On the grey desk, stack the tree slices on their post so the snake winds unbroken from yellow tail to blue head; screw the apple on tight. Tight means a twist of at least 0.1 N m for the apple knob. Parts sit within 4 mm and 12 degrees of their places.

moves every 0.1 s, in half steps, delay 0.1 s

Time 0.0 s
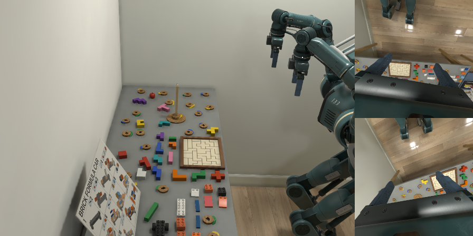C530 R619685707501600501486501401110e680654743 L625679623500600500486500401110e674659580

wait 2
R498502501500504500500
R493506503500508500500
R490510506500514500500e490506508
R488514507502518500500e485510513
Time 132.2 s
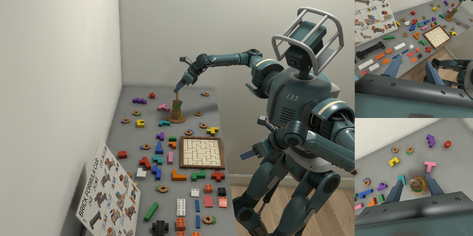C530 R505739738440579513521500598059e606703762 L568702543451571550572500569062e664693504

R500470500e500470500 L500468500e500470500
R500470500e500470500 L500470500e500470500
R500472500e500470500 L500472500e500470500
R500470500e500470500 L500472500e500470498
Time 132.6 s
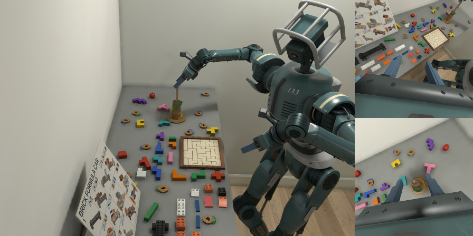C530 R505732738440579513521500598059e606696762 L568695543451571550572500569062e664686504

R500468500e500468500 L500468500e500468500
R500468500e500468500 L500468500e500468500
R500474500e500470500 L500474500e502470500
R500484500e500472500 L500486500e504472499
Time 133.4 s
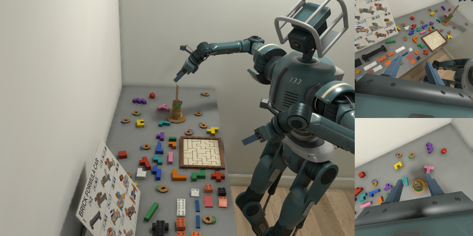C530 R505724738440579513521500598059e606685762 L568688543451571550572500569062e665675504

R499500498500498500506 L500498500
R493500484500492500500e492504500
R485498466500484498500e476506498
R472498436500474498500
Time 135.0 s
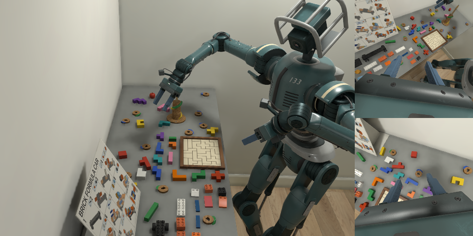C530 R486733669452580463439500579065e560676748 L568688543451571550572500570062e665675504

R492526393498466501500e434490438
R494530394498468501500e438494432
R500534395500470500500
R501534398500472500500
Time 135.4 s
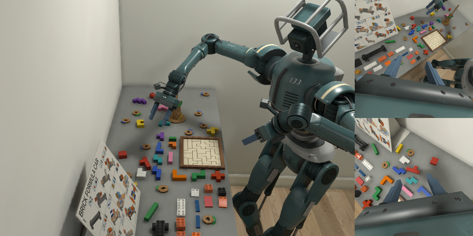C530 R484739645463580452421500561065e545674735 L568688543451571550572500569062e664676504

R505538400500474500500
R509542399500476500500
R511542400500480500500
R512546402500482500500
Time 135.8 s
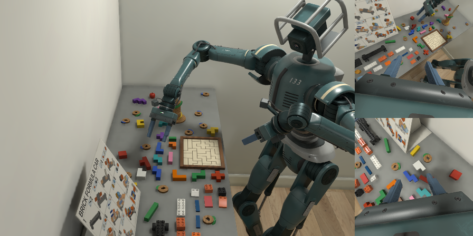C530 R485748623473580446411500545065e534678717 L568687543451571550572500569062e664676504

R514550405500484502500e475528412
R517552409498486501500e482530416
R521556410498488500500
R524560415500490500500
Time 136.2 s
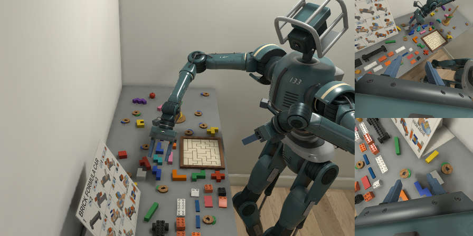C530 R489760602480579443406501534065e529684699 L568688543451571550572500570062e664676504

R524560421500490500500
R519554445500490500500
R512542468500490502500
R503522486500494502500
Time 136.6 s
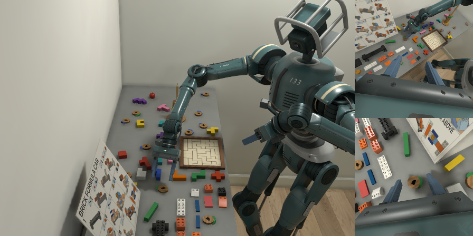C530 R493772587485580441403501526065e529694682 L568688543451571550572500569062e664676504

hold
hold
hold
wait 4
R500520500
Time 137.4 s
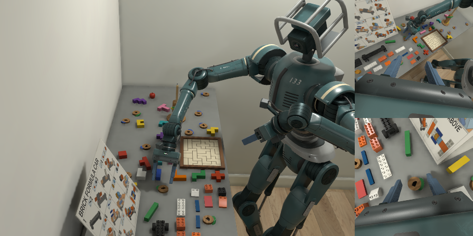C530 R493774586485579441403500524065e530697680 L568687543451571550572500569062e664676504

R500540500
R500544498500498500500
R500534498
R500524502
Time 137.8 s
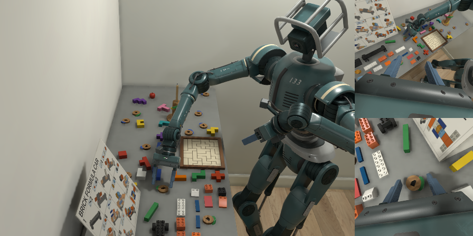C530 R493780586486579441403500524065e531701678 L568688543451571550572500569062e664676504

R500510500
hold
R500500500
hold
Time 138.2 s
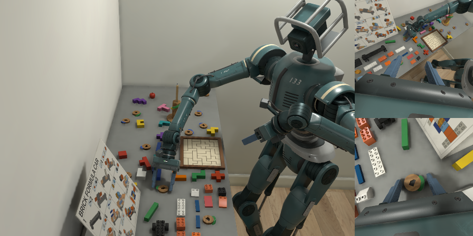C530 R494783586486579441403500523065e532704677 L568687543451571550572500569062e664676504

R500500500500500500479
hold
hold
hold
hold
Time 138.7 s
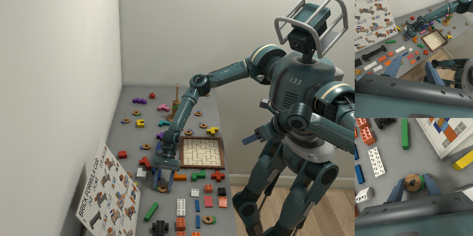C530 R494783586486579441403500523051e532704677 L568687543451571550572500569062e664676504

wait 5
R500502500
hold
hold
R497480505500506500490
R494458517500510500500
R485438540500514500500
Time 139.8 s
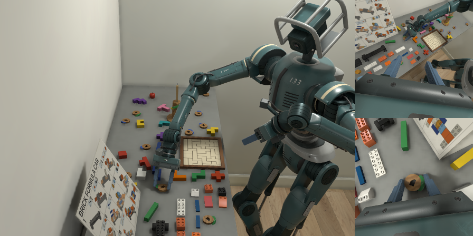C530 R493780587484579441404500526050e532702678 L568688543451571550572500569062e664676504

R479434565500516500500
R477438581500520500500e489438573
R481450590500522498500e498446578
R484456595500524498500
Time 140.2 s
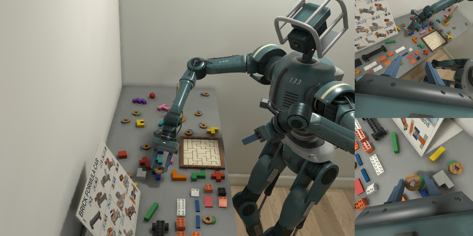C530 R489767602476579444408500539050e528689691 L568687543451571550572500569062e664676504

R490460598500528500500
R495464601500530500500
R498466604500532498500
R501468601500534498500
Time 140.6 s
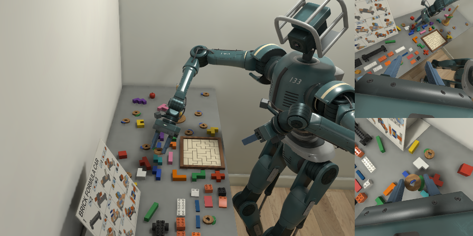C530 R487758624465579451419500558050e532682711 L568688543451571550572500569062e664676504

R504470599500536500500
R508474598500538500500
R513476595500538500500e544490566
R514476591500536500500
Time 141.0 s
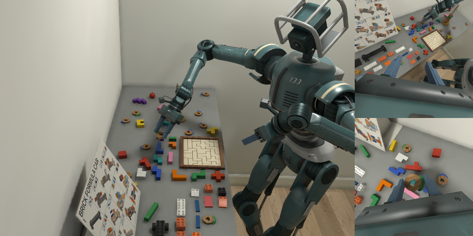C530 R488752646452579462438500578050e541680729 L568687543451571550572500569062e664676504

R515476588500538500500
R516478584500538498500
R516480582500538498500
R518478580502536500500
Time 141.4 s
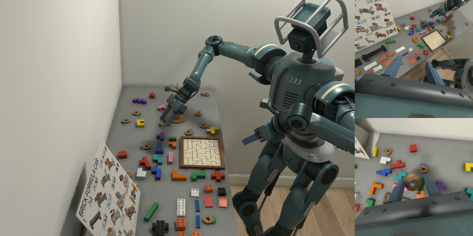C530 R492746665444579477462500593050e552679741 L568687543451571550572500569062e664676504

R519480576502536500500
R520480574500538500500
R520480572500538500500
R521482570500536498500
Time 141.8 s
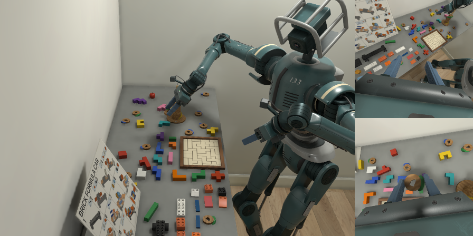C530 R496741682439579494489500599050e561678749 L568687543451571550572500569062e664676504

R521480570500536498500
R523480569500538500500
R522482565502538500500
R522482563502536500500
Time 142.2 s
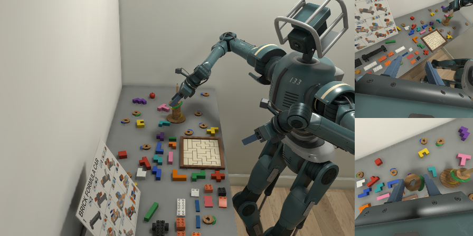C530 R501737697440579511518500598050e570678754 L568687543451571550572500569062e664676504

R521482560500536500500
R521482560500538500500
R521482558500538500500
R522484556500536500500
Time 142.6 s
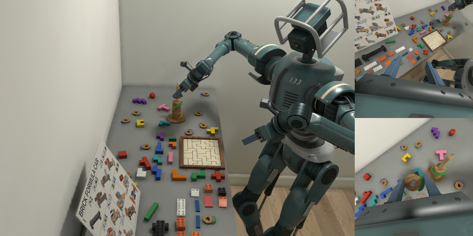C530 R506733710445579528544500590050e576678757 L568687543451571550572500569062e664676504

R520484554500536498500e519506506
R519484550500536498500e512506503
R518486547502538500500e508506502
R516486547502538500500
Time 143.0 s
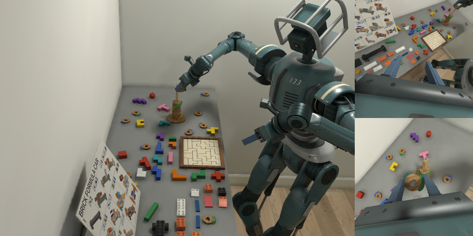C530 R511729722455579541567499574050e581678759 L568687543451571550572500569062e664677504

R511488540500536500500
R506492528500530500500
R502496517500520500500
R500500508500510500500
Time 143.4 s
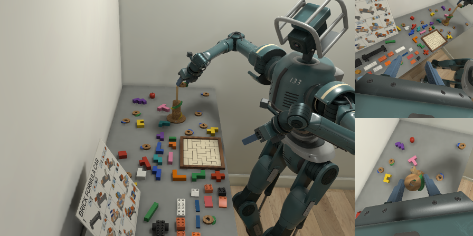C530 R513727729466579551583499555050e580679758 L568687543451571550572500569062e664676504

hold
hold
hold
R490500518500500498504
R477500536
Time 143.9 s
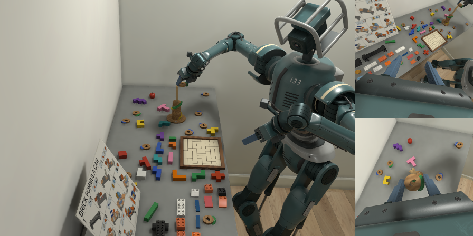C530 R513727730468579552585500553050e580678758 L568687543451571550572500569062e664676504

R474502541500500500500
R477504536
R484510523
R491516510
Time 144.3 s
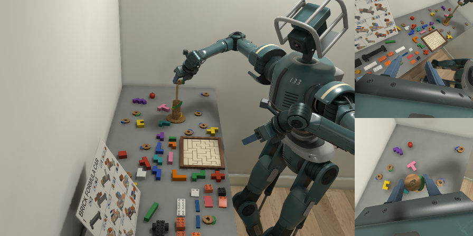C530 R508728738469579552585499553051e581678759 L568687543451571550572500569062e664676504

R497522503
R500522502
R500522500
R500524498
